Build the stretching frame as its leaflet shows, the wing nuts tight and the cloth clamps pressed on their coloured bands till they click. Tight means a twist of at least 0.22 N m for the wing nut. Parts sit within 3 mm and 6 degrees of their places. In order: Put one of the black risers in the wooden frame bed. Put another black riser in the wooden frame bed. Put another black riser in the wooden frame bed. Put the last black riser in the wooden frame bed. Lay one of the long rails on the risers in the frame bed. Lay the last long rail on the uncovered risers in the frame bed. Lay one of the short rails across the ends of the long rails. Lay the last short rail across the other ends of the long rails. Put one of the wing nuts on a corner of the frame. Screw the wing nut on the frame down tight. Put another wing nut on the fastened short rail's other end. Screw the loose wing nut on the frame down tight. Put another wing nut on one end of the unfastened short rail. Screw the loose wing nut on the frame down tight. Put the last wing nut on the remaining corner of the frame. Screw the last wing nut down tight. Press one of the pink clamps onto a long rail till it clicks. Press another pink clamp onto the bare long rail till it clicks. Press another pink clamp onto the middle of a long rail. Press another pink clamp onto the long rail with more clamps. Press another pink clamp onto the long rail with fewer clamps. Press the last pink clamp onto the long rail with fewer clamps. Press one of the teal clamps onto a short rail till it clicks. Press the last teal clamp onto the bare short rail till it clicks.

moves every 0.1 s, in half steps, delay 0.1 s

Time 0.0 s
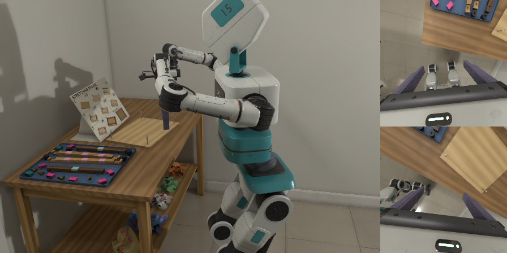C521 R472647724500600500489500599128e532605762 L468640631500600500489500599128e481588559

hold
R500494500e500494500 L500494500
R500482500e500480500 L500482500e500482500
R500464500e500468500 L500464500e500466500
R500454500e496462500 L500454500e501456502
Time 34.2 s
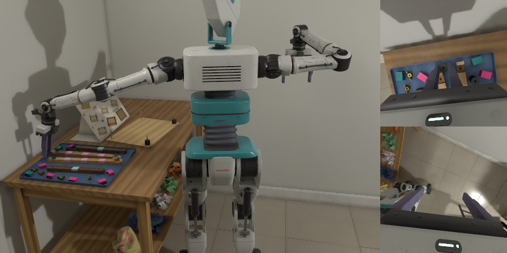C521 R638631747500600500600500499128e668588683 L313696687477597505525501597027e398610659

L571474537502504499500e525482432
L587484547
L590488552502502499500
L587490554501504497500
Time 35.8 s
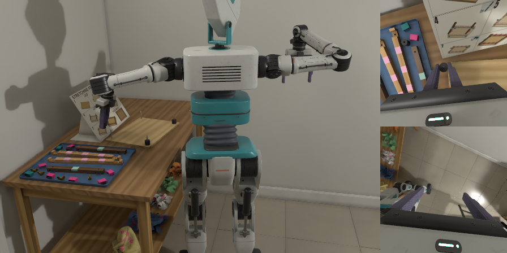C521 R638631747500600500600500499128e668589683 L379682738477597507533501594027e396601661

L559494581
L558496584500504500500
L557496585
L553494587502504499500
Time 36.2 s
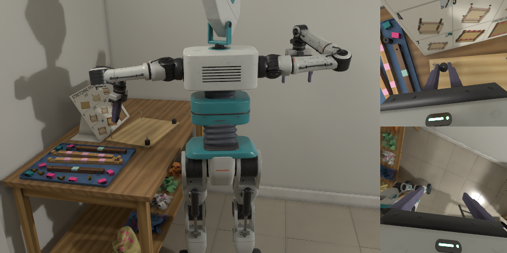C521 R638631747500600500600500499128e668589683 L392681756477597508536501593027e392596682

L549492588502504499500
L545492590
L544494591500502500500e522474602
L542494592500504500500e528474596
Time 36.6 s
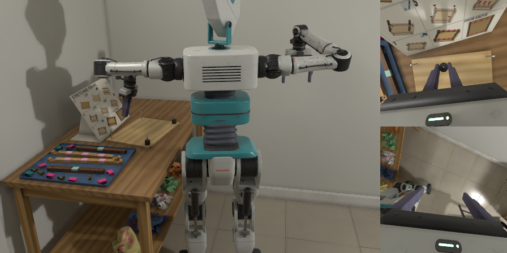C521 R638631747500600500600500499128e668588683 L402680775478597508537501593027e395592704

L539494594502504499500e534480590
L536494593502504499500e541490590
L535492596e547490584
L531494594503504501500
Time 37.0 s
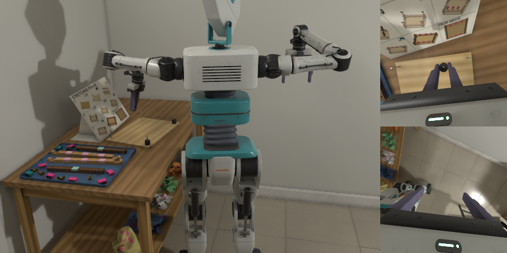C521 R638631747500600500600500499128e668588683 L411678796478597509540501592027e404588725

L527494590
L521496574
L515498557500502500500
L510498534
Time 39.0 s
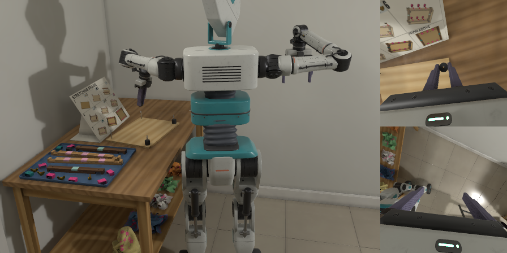C521 R638631747500600500600500499128e668589683 L416683816478597509541501591027e417594740

L500534500
L500526500
L500516500
hold
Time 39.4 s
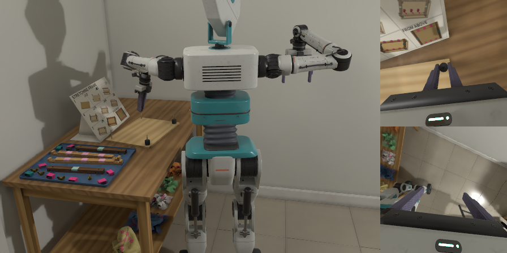C521 R638631747500600500600500499128e668588683 L415689816478597510541500591027e418595741

hold
L498508497
L498506494
L501504494500500500500
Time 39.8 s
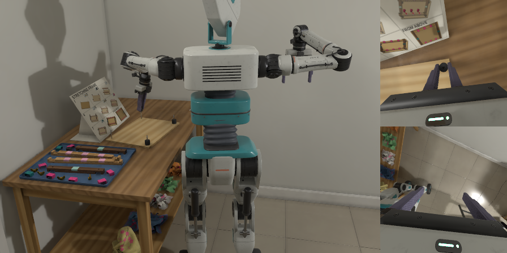C521 R638631747500600500600500499128e668588683 L415689816478597510542500591027e417595741

L504504495
L502504499
L504504502
L500502504
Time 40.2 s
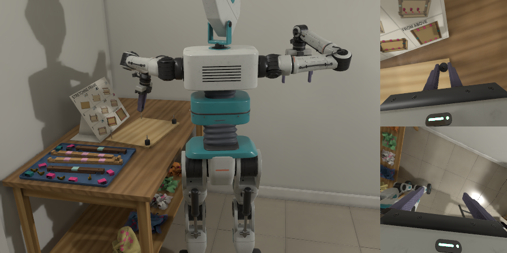C521 R638631747500600500600500499128e668588683 L416689816478597510541500591027e418596741

L499498506
L496498505
L494498502
L493498500
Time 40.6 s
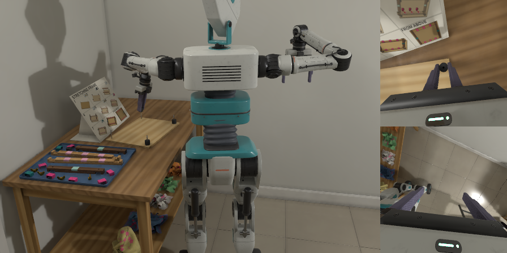C521 R638631747500600500600500499128e668588683 L416689817479597510541500591027e418596741

L492500498
L494504494
L496506493
L496506498
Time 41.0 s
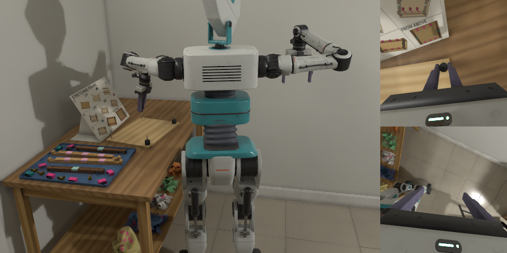C521 R638631747500600500600500499128e668588683 L416690816479597511542499591027e417596741

L498504501
hold
hold
L497514499
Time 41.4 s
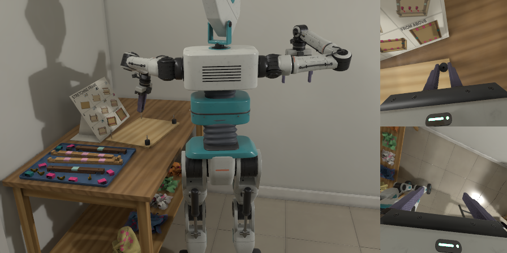C521 R638631747500600500600500499128e668588683 L416690816478597510541500591027e418596741

L499530498
L499542498
L500544500
L499540498
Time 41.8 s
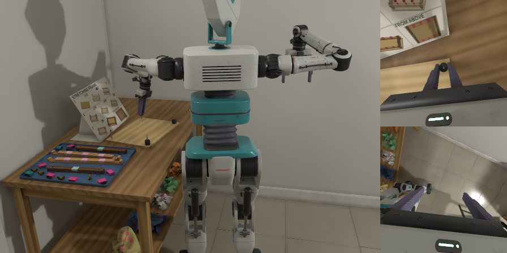C521 R638631747500600500600500499128e668588683 L416698816478597510541500591027e420600742

L499530498
L499516498
L499506498
hold
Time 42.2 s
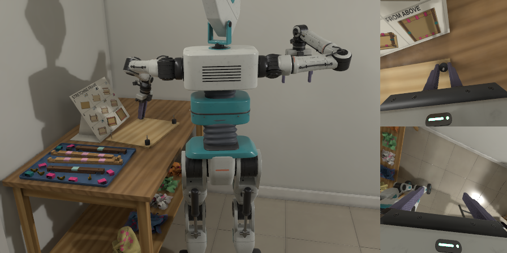C521 R638631747500600500600500499128e668588683 L416702816478597510541500591027e421603743

hold
L500500500500500500517
hold
hold
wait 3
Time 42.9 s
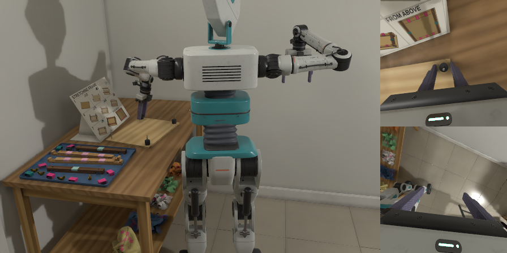C521 R638631747500600500600500499128e668588683 L416702816478597510541500591044e421603743

L500488500498500497500
L500468500496500490500e493480497
L500444500495500489500
L501422497494502487500
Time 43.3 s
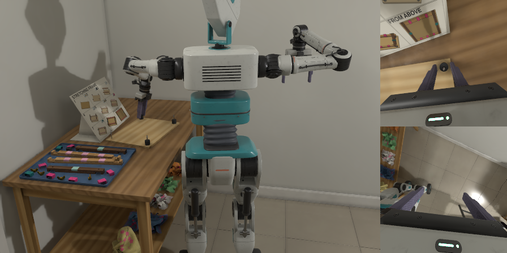C521 R638631747500600500600500499128e668589683 L415698816482598508541500591044e419599742

L498426475493506485500
L492454439491516487500
L483482411492522488500
L480494401492526488500e436488422
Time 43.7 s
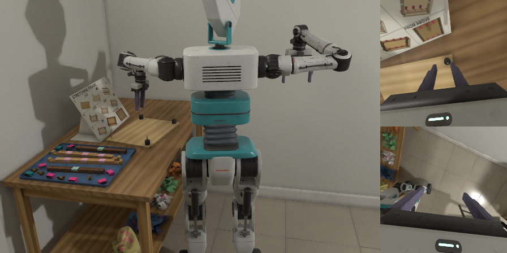C521 R638631747500600500600500499128e668589683 L414685807492600504549500587044e408594731

L477500401492526488500e445492421
L474502400493526493500e453498416
Re499508503 L470502401495528496500e458500413
L466500403496528498500
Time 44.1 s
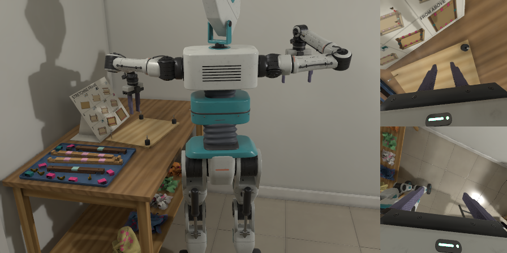C521 R638631747500600500600500499128e668588683 L409684786499600501565500576044e398593712

L462502403497528499500
L459500405497528499500
L454500409497528499500
L450500414500528500500
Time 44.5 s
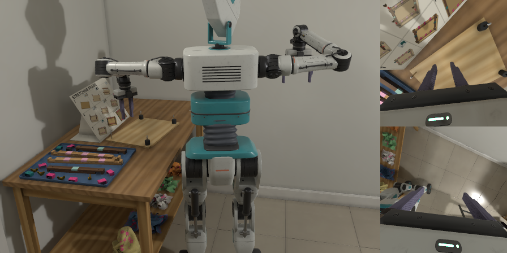C521 R638631747500600500600500499128e668589683 L400684765500600500580500560044e392595691

L447502413500528500500
L443502415498528501500
L438500418497530499500
L433500422497530499500e512514433
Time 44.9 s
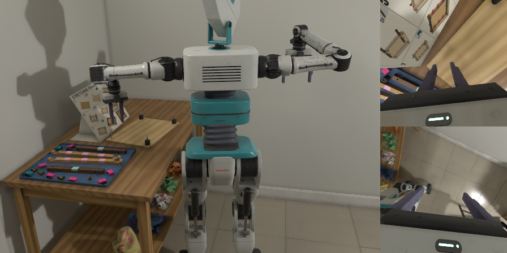C521 R638631747500600500600500499128e668589683 L389684747500600501591500541044e393596672

L429502426498528501500
L429502429500528500500
L425506431500528500500
L423514435499528503500
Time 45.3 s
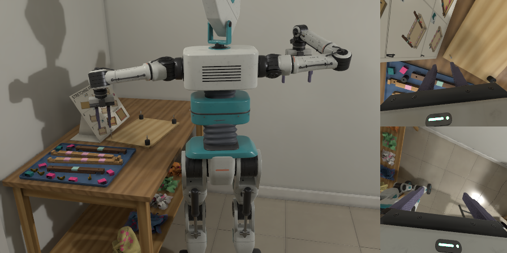C521 R638631747500600500600500499128e668588683 L373685730501600500598499521044e396598660

L421522439499528503500
L418524443498528501500e502510496
L416524447498528501500
L417524451500526500500
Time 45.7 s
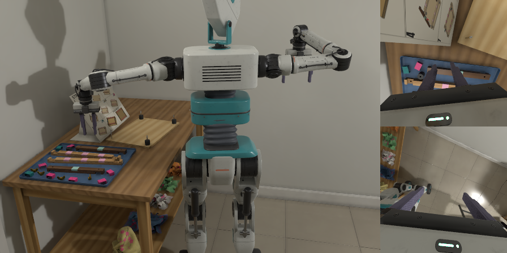C521 R638631747500600500600500499128e668588683 L356689717500600500600500500044e396600659

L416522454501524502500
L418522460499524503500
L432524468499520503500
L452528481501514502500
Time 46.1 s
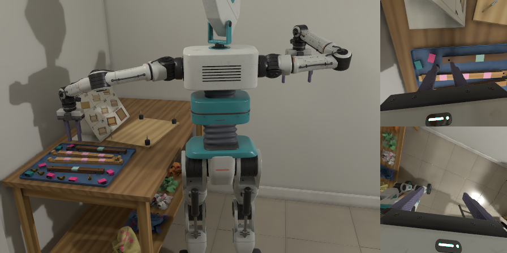C521 R638631747500600500600500499128e668588682 L338694708501600500598499482044e394601667

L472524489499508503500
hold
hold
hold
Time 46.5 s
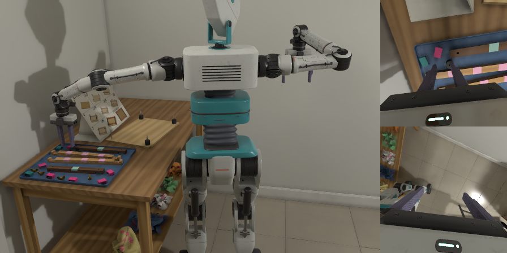C521 R638631747500600500600500499128e668588683 L333698705500600500597500477044e393601671

hold
hold
L516502495
L530502488500502500500
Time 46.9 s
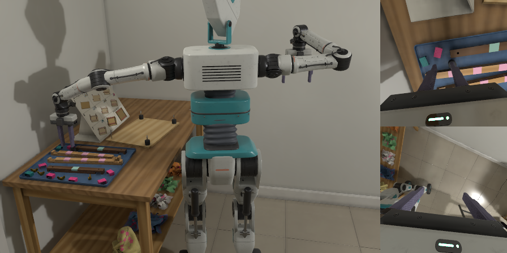C521 R638631747500600500600500499128e668588683 L334698705500600500597500477044e394601670

L532500484500504500500
L530498488
L520500494
hold
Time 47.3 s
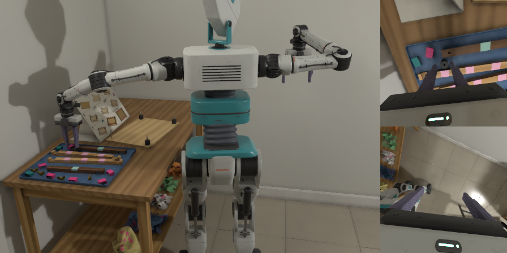C521 R638631747500600500600500499128e668588683 L340698703499600500597501475044e396600661

L500500500
hold
hold
hold
L499516503500502500500
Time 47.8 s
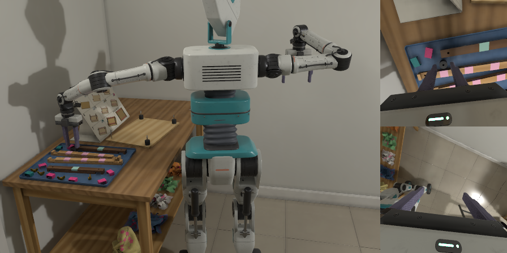C521 R638631747500600500600500499128e668588683 L340698703500600500597500475044e396601661

L500530504
L499530506
L498524501
L500514500
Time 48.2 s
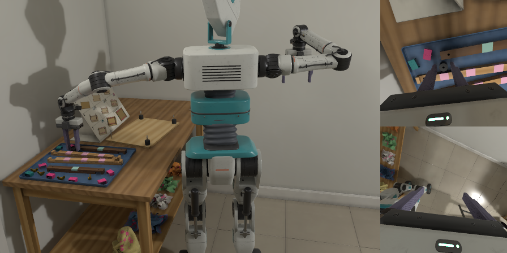C521 R638631747500600500600500499128e668588683 L340704703500600500597500474044e395602665

hold
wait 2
L500500500500500500460
L500500500500500500460
L500500500500500500460
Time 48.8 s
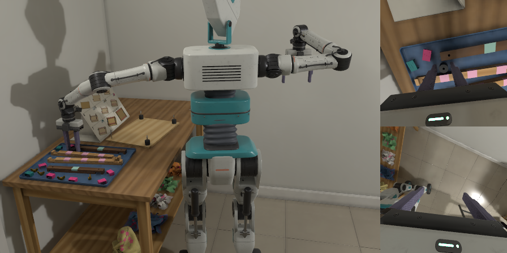C521 R638631747500600500600500499128e668588683 L340705703500600500597500474043e395602665

L500500500500500500467
hold
hold
L500496500
L500480500
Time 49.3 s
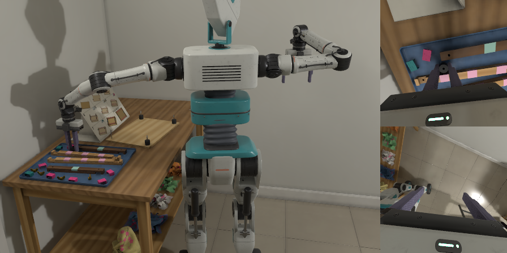C521 R638631747500600500600500499128e668588683 L340704703500600500597500474027e395602665

L501462502
L513446509500494500500e504490473
L525440520500486500500e507492470
L539452535499476498500
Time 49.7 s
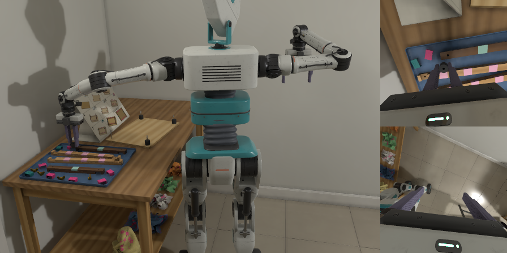C521 R638631747500600500600500499128e668588683 L343694706499600500598501479027e396600659

L552470548499470498500
L556478554500466500500
L558478553502466499500
L558478553501466497500
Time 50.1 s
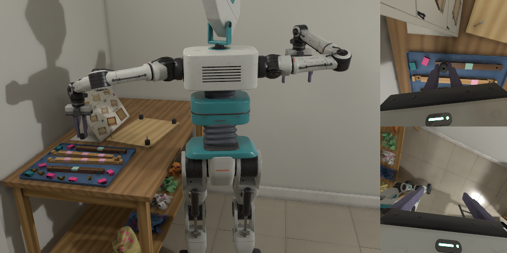C521 R638631747500600500600500499128e668589683 L354688716499600500600501503027e396597658

L558478553501464497500
L558480553499464498500
L557480552500466500500
L556478554502466499500
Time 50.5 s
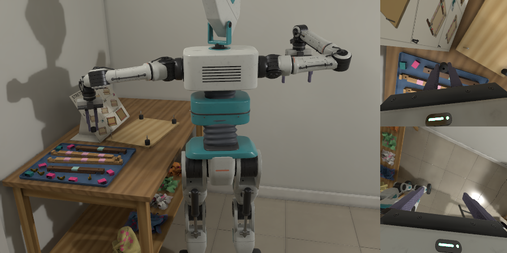C521 R638631747500600500600500499128e668589683 L367683728499600500596501529027e395596661

L555478553502466499500e495508522
L553480549501468497500e492504529
L548482545499470498500e493500530
L539488535500478500500e495502525
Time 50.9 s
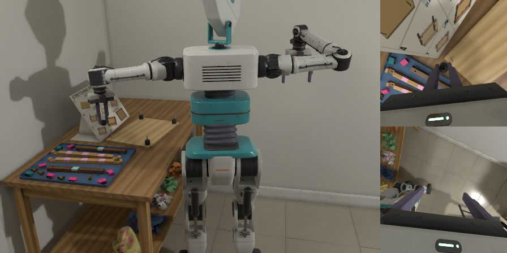C521 R638631747500600500600500499128e668588683 L378679739500600500586500552027e394597667

L526490526502484499500e496498517
L514496510
hold
L500500500500500500500
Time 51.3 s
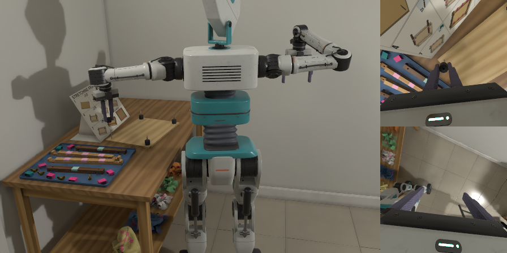C521 R638631747500600500600500499128e668588683 L382677742500600500582500558027e393596669

hold
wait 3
L503520498
L508540495
L506548494
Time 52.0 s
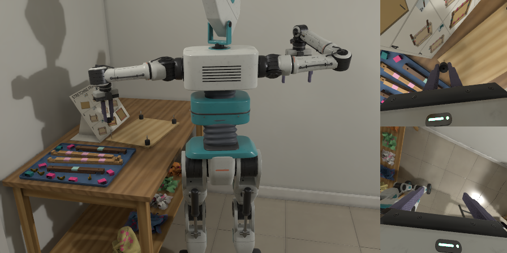C521 R638631747500600500600500499128e668588683 L382680742500600500582500558027e393596669

L502544496
L502536499
L502526499
L500514500
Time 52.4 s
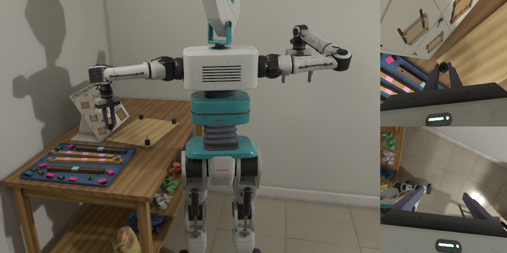C521 R638631747500600500600500499128e668588683 L383689741500600500582500558027e393596671

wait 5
L501500502
hold
hold
hold
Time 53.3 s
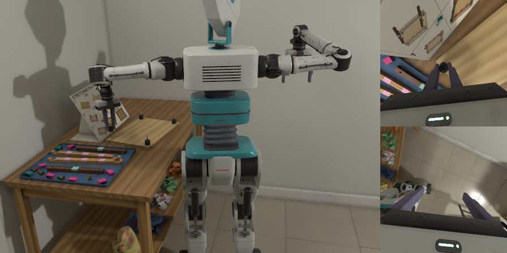C521 R638631747500600500600500499128e668588683 L383690741500600500582500558027e393596672

L500514500
L500530500
L500540500
L500542500
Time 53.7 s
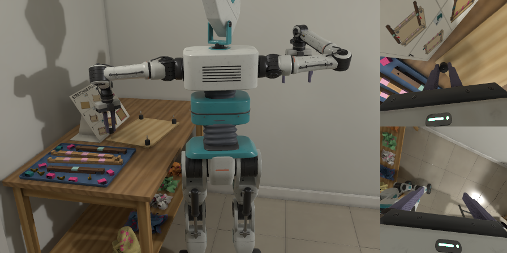C521 R638631747500600500600500499128e668588683 L383696741500600500582500558027e393596674

L501538502
L500530500
L500516500
hold
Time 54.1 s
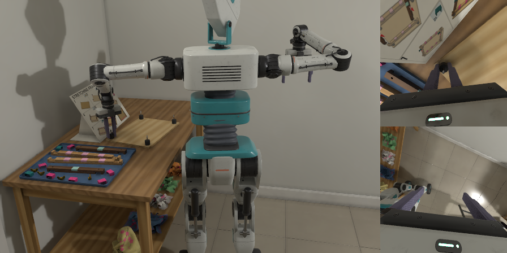C521 R638631747500600500600500499128e668588683 L383702741500600500582500558027e392595678

hold
L500500500500500500515
hold
hold
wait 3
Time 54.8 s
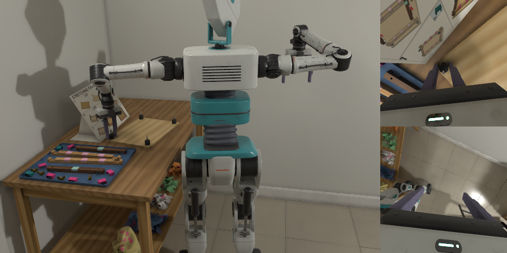C521 R638631747500600500600500499128e668588683 L383702741500600500582500558042e392595678

L500488500
L500468500
L500444500e504506469
L499424498500498500500
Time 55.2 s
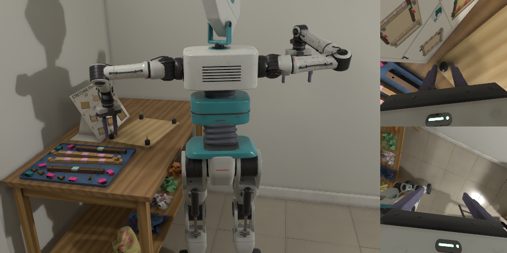C521 R638631747500600500600500499128e668588683 L383697741500600500582500558042e393596674

L494428475500490500500
L481454436500478500500
L472482408500468500500e524508416
L470500398499464498500
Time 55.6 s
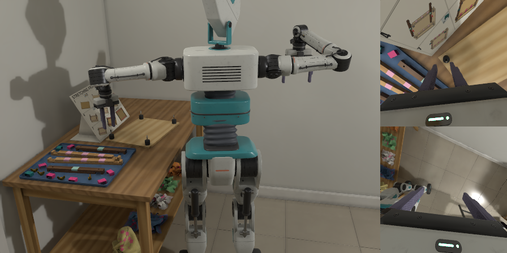C521 R638631747500600500600500499128e668588683 L380685732499600501575500567042e396597658

L470512398499464498500
L469518399498464501500
L469520399500464500500e538506433
L469522399500464500500
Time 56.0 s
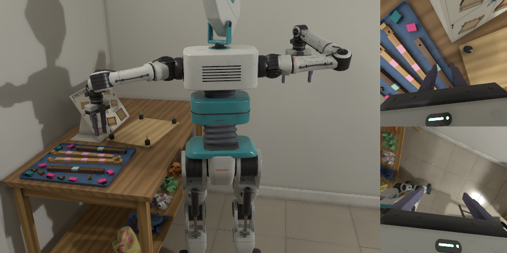C521 R638631747500600500600500499128e668588683 L374687710500600500554500584042e404597642

L469522399500466500500
L470522398497466499500
L471520402498466501500e534506460
L473520410500468500500
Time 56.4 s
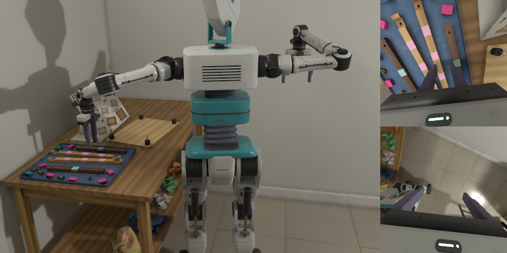C521 R638631747500600500600500499128e668588683 L367692688500600500530500596042e412598632

L477522427500474500500
L483528451498482501500
L493524474498490501500
L497512492
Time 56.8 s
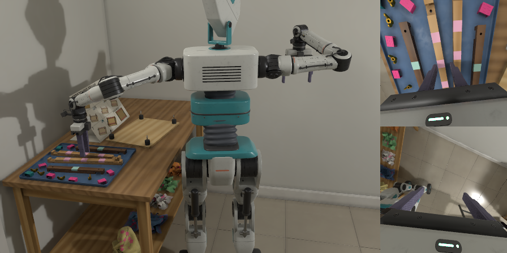C521 R638631747500600500600500499128e668589683 L363698674500600500512500599042e415600629

L499502498500500500500
hold
hold
hold
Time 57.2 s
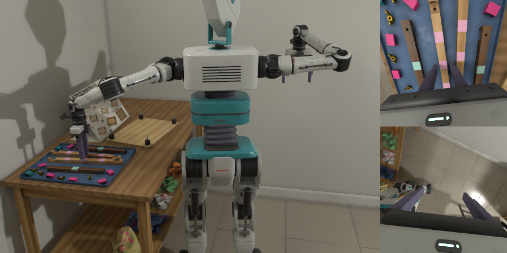C521 R638631747500600500600500499128e668589683 L363698674500600500512500599042e415600629

L499516498
L499532498
L498534501500502500500
L498526501
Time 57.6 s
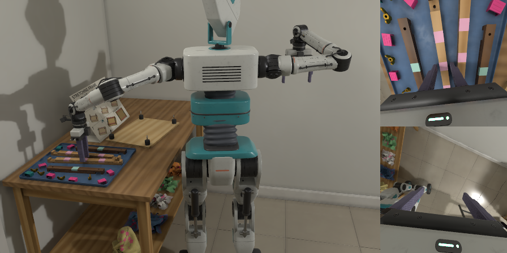C521 R638631747500600500600500499128e668589683 L362703673500600500513500599042e414602630

L499514498
L500504500
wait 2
L500500500500500500460
L500500500500500500460
